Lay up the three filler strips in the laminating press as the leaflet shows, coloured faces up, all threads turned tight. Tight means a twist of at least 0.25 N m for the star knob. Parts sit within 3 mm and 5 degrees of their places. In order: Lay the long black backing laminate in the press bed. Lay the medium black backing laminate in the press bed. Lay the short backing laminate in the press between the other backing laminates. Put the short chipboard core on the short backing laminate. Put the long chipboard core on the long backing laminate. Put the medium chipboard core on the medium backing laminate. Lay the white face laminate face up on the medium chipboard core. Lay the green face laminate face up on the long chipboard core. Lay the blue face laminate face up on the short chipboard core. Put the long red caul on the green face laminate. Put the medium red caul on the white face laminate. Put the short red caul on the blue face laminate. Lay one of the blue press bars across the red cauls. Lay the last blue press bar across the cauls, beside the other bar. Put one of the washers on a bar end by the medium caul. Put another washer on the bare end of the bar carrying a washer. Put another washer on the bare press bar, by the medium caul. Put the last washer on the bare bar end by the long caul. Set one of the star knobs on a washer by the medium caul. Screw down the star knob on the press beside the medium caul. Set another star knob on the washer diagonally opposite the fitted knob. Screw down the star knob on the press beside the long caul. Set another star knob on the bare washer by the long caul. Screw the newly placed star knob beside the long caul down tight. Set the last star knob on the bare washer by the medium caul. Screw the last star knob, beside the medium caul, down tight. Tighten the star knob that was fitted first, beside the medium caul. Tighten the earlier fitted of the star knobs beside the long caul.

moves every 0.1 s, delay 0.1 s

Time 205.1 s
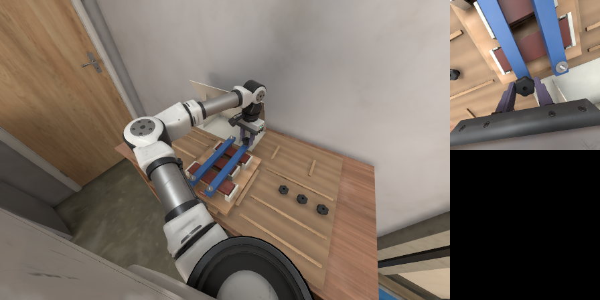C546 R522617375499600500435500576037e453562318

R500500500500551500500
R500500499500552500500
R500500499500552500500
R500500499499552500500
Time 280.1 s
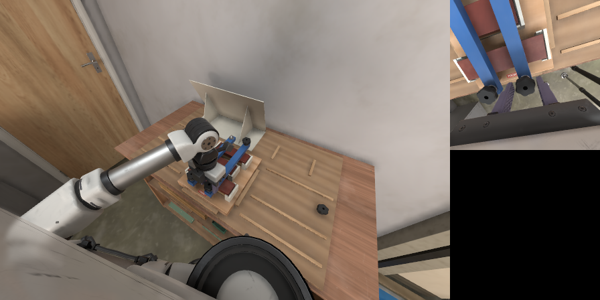C546 R485616318500600500581500441048e417572261

R500500500500491500500
R500500500500470500500
R500500500500453501500
R500500500500447501500
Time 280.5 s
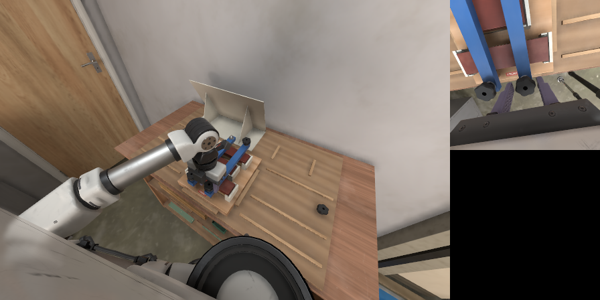C546 R485616317500600500595500468048e417568260

R500500500500446500500
R500500500500445500500
R500500500500445500500
R500500500501446500500
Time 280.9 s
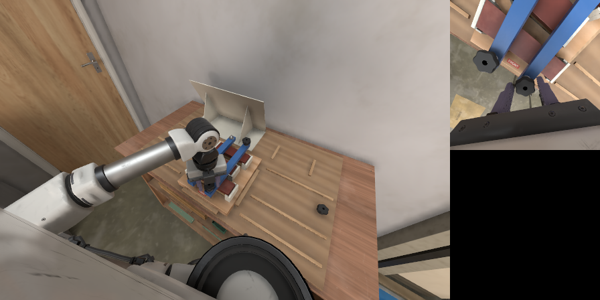C546 R485616317499600499588501547048e418560259

R500500500501446500500
R500500499500446500500e504478494
R500500500500446500500
R500499500500445500500
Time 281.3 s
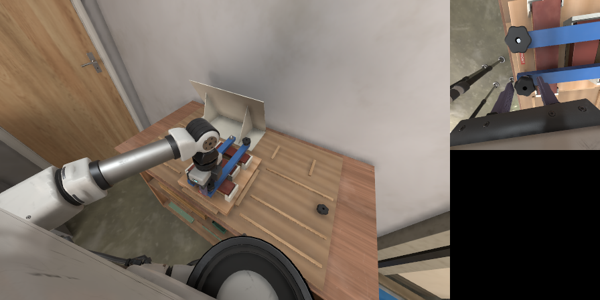C546 R485616317500600500526501597048e420551256

R500499500500445500500e503489497
R500500500500446500500e501497499
R500501500501446500500e502497499
R500500500501446501500e500501500
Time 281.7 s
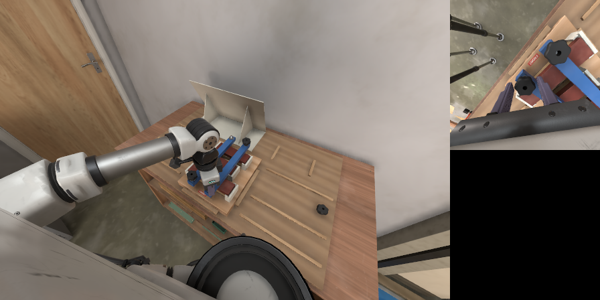C546 R485616317500600499447500585048e421548256

R500500500500446500500
R500500500500445500500e499502500
R499500500500445500500e499501499
R500500500500446500500e498505501
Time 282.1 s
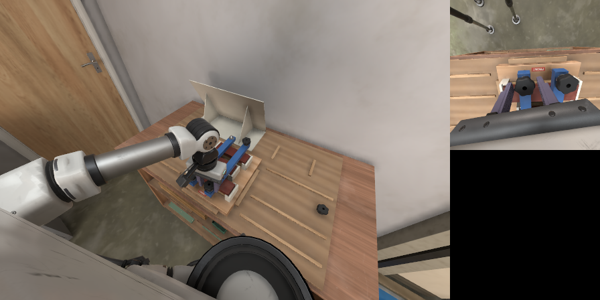C546 R485616317500600500402500518048e421548255

R500500500500446501500e500500501
R500500500500446501500e500500501
R500500500500446500500e500500500
R500500500501446500500e502496499
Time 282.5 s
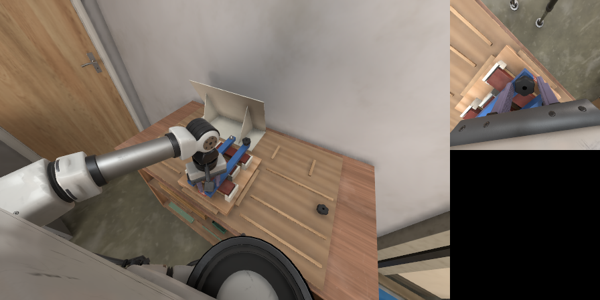C546 R485616317500600499420499440048e421548256

R500500500500445501500e500500501
R500500500500445500500
R500500500500446500500e501497499
R500500500500446501500e500499501
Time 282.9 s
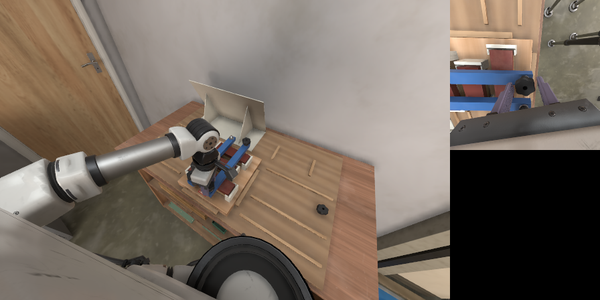C546 R485616317500600500489500401048e421547255

R501500501500454500500
R500500500500475500500
hold
hold
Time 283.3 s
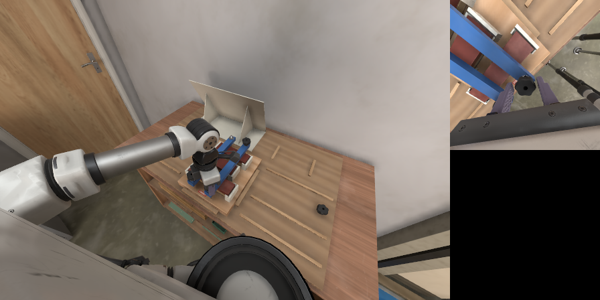C546 R485616317500600499541500409048e422545255

R500500500500500500480
hold
hold
hold
hold
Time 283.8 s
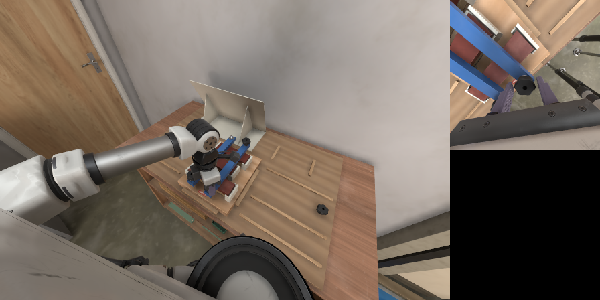C546 R485616317500600500541500409038e422545255

hold
R500500500500509500500
R500500500500530500500e495515503
R500500500500547500500
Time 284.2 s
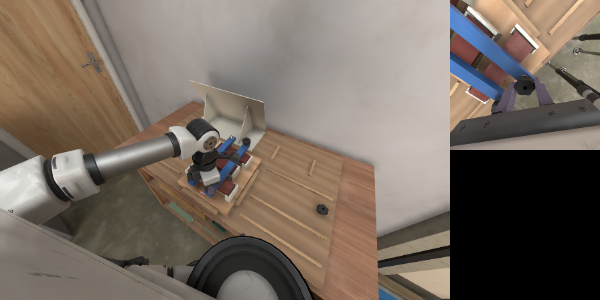C546 R485616317500600500530500405037e421547255

R500500500500553500500
R500500500500554500500
R500500500500555499500
R500500500500555499500e495524504
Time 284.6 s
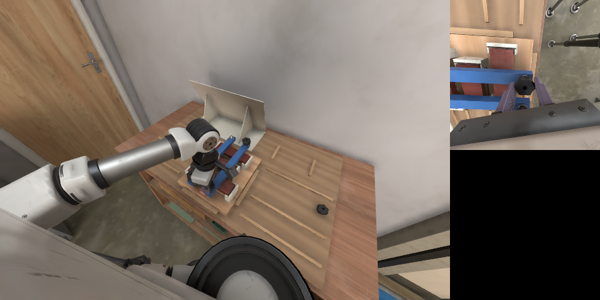C546 R485616317499600500453500412037e419556257

R500500500499554500500
R500500500499554500500
R500500500499554500500
R500500500499555500500
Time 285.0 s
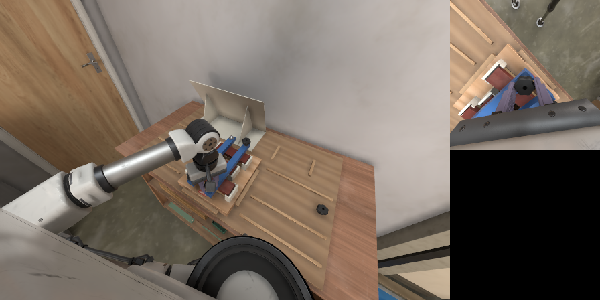C546 R485616317499600500403500474037e417565259

R500500500499555500500
R500500500499554500500
R499500500499554500500e500502501
R499500500499555500500
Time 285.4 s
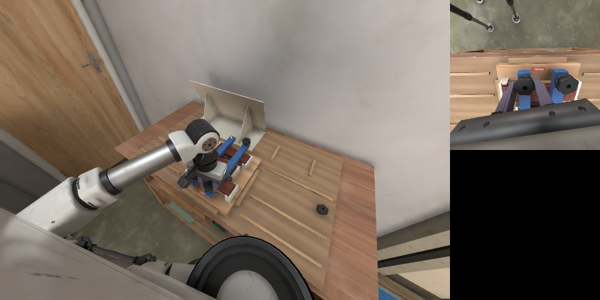C546 R485616317500600500415500553037e417570261

R499500500499555500500e499503500
R499500500499554500500e501492499
R499500500499554500500
R499500500499554500500e500505502
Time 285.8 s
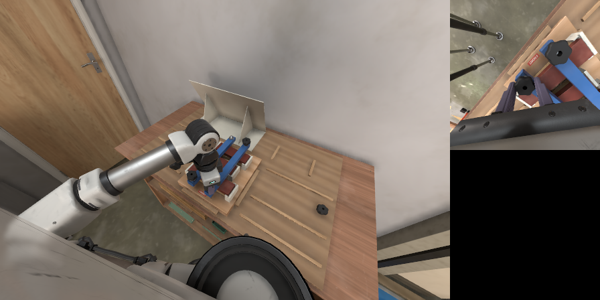C546 R485616317500600501482499598037e417570260

R499500500499554500500e500494499
R499500500499554500500
R499500500499555501500e500503503
R499500500499555501500e501492501
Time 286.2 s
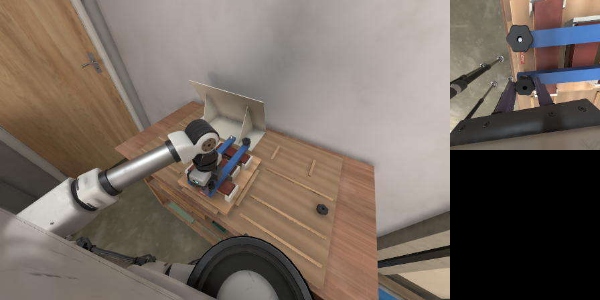C546 R485617317500600500560499580037e417571260

R499500501499554501500
R499500501499554501500e500504504
R499500501499554501500e501493502
R499500501500554501500
